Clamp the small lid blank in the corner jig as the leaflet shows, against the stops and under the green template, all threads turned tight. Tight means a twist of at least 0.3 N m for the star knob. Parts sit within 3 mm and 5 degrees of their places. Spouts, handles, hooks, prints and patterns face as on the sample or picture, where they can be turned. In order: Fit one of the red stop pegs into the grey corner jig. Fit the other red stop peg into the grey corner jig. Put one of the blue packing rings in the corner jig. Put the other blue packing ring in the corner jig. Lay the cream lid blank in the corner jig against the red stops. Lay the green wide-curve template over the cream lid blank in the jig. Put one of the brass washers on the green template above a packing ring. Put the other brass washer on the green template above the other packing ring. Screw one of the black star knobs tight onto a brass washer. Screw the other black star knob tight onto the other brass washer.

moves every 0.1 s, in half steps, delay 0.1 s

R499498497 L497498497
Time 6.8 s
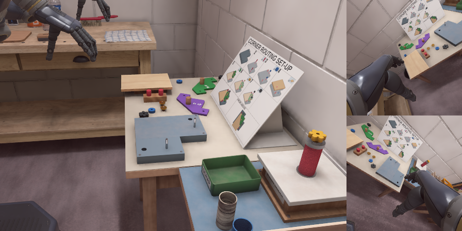C529 R431565449500600500599500514096t515488623i521606624m504606625r487607622l472604602e357554484 L418561561500600500401500486096t515512623i521394624m504394625r487393622l472396602e340558588

B503500501
R497500497 B510500502
B520501504
B530501507
B539502509
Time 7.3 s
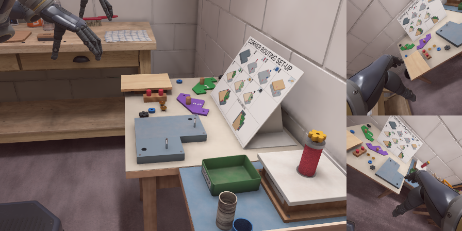C529 R436564451500600500599500515096t515488623i521606624m504606625r487607622l472604602e361554485 L422561563500600500401500485096t515512623i521394624m504394625r487393622l472396602e343558589

B545502510
L503500499 B549502510
B552502511
B553503512
B552503512
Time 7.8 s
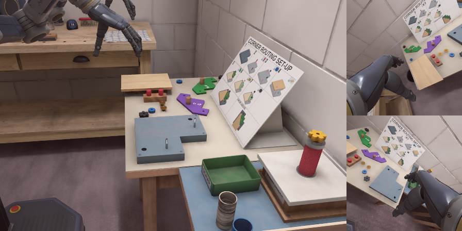C529 R460565460500600500598500519096t515488623i521606624m504606625r487607622l472604602e385554492 L443561571500600500402500481096t515512623i521394624m504394625r487393622l472396602e363558595

B549502511
B544501509
B537501508
B529501506
R493496496 B519501504
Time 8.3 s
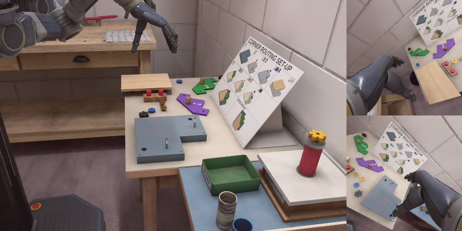C529 R487565472500600500597500523096t515488623i521606624m504606625r487607622l472604602e409554500 L465562582500600500403500477096t515512623i521394624m504394625r487393622l472396602e383558602

B509501502
hold
hold
hold
hold
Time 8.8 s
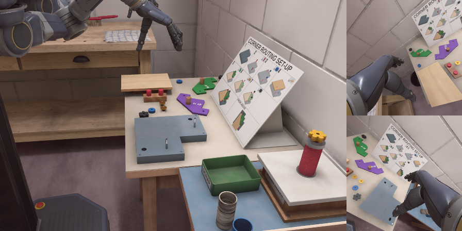C529 R489564474500600500597500523096t515488623i521606624m504606625r487607622l472604602e414554502 L467561584500600500403500476096t515512623i521394624m504394625r487393622l472396602e386558604

hold
hold
hold
hold
hold
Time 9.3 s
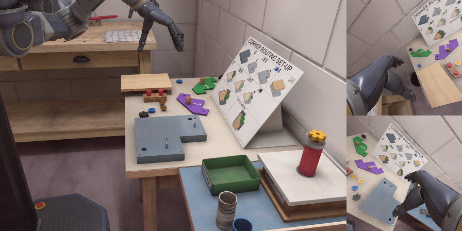C529 R490565474500600500597500523096t515488623i521606624m504606625r487607622l472604602e414554502 L468561584500600500403500476096t515512623i521394624m504394625r487393622l472396602e387558604

Rr500498500
Ri501500500m501500500r500475500l501490505
Ri502500500m502500500r501445484l504460505
Ri502500500r502442458l507438483
Rr502463446l506449456
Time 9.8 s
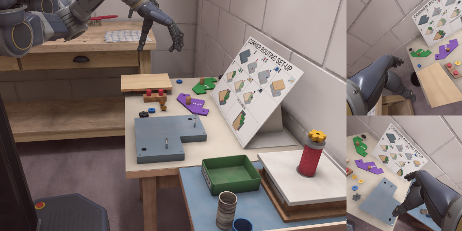C529 R490565474500600500597500523096t515488623i523605624m505606625r488563614l475576610e414554502 L468561584500600500403500476096t515512623i521394624m504394625r487393622l472396602e387558604

Rr501488463l503477457
Rl500498475
R499500497r500501497l500501494
Rt500505501i500492501m500495500r501501499l500501496 L501502498500504500500t500495501i500504501m500505500r500505500l500503502
Rt500512501i500485501m500488500 L508516498500516504500t500489501i500512501m500512500r500512500l500509505
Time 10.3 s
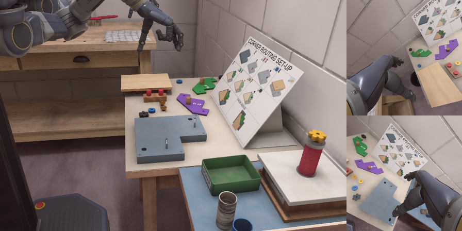C529 R490565474500600500597500523096t515488623i523605624m506606625r490540567l478539562e414554502 L467561584500600500403500477096t515512623i521395624m504394625r487393622l472396602e387558604

Rt500512501i501486501m500488500 L515532497501526507500t500488501i500513501m500512500r500512500
Rt500513500i501489500m500488500 L520538497499532506500t500487500i500511500m500512500r500512500l501509504
Rt500512500i500489500m500488500 L520540497499534506500t500488500i500511500m500512500r500512500l501510503
Rt500513500i500490500m501488500 L519540499499534506500t500488500i500511500m500512500r500512500l500510502
Rt500513500i500489500m501488500 L520544497498534503500t500487500i500511500m500512500r500512500l500512501
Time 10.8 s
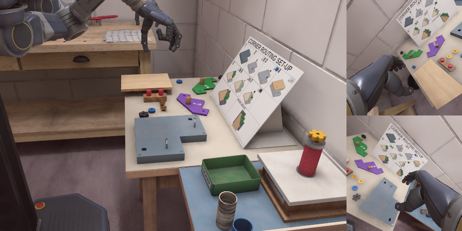C529 R490565474500600500597500523062t515508624i524583626m506587625r491541566l478539560e414554502 L472571584494600500400494504064t515493624i521414626m504413625r488413622l473411609e389563602

Rt500511500i500488500m500488500 L520546497497532501500t500499500i500502500m500503500r500505500l500506500
Rt500510500i500494500m500489500 L520548497498534499500t501488498i500506499m500503499r500505500l500505500e508524491
Rt500502500i500495500m500495500 L521550500499534497500t500498500i500505500m500504500r500504500l500503500e508522491
Rt500503500m500496500 L521552500499534495500t500497500l500503500e509524489
Rt500503499i500496499m500497499 L522554498499532495500t500497500i500502500m500501500l500502500
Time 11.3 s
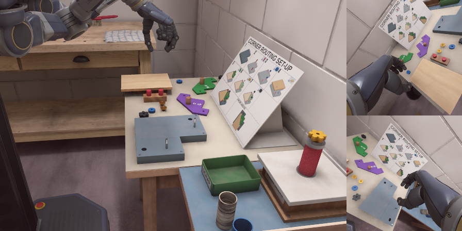C529 R490565474500600500597500523035t515521624i524572626m506572625r491541566l478539560e414554502 L478583585493600500406493532042t516480624i521424625m504422625r488423622l472421609e392570600

Rt501516497i499491498m500491498r500500497l501500498 L522556498499532493500t501478496i500511498m500505499
Rt500504499i500498499m500498499r500500499l501500500 L519556499499530490500t499500500i500501500m500501500
Rt500498501i500503501m500502501 L514546499500524491500t499506501i500497500
Rr499500501l500500501 L507524499500512496500
L501506498
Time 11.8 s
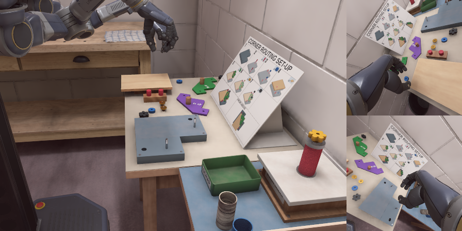C529 R490565474500600500597500523027t515526624i524568625m506568625r491541565l479539559e414554502 L484599585500600500419500559037t515478624i521427625m504426625r488425622l472423609e394577596

Rt500498500i500501500m500501500
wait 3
R498498496 L498496496
hold
L498496496
hold
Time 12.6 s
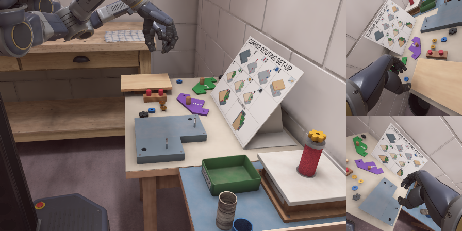C529 R490564474500600500597500523031t515524624i524570626m507570625r490541566l479539560e414554502 L484599585500600500419500559040t515481624i521425625m504425625r488425622l472423609e395578596

R498500496
hold
R499498497
R501494498503502499500
R504488500505506496500e509504496
R511482501508510493500e511514497
R514474503511512493500e516512496
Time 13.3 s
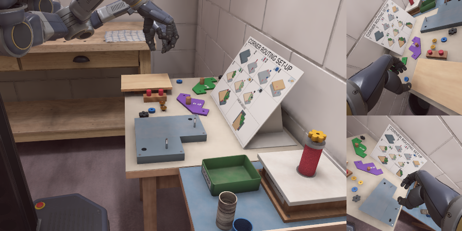C529 R491563474501600502598499521031t515524624i524570626m507570625r490541566l479539560e414554502 L484599585500600500419500559040t515481624i521425625m504425625r488425622l472423609e395578596

R517466507515514490500e520512493
R519462511519518488500e521518491
R523456513521520487500e527522490
R522450517524520486500e534522485
R520448521527520485500e532524484
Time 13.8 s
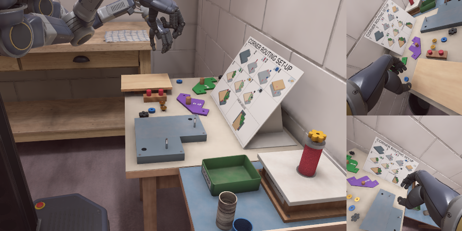C529 R497554477512598516599487505031t515524624i524570626m507570625r490541566l479539560e420558500 L484599585500600500419500559040t515481624i521425625m504425625r488425622l472423609e395578596

R518446524530518485500e534526480
R515446530531518486500e539528476
R512448535534518489500e536528477
R509454540534516492500e538528473
R506460547534512492500e539532467
